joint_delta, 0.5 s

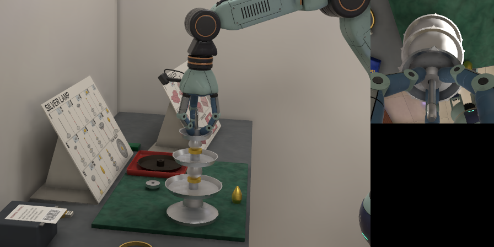R joints -17 24 77 -2 71 149, 521 161 239, 1 1 -100, -66 -75 -1, 16, tips 0 -17 145, 14 8 145, -13 8 145. Torso joints 270. Base. Camera 406 1402 601, 11 -96 -27, -99 -12 4

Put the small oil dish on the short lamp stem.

R500500500500499500505t500496500i503502500m497502500
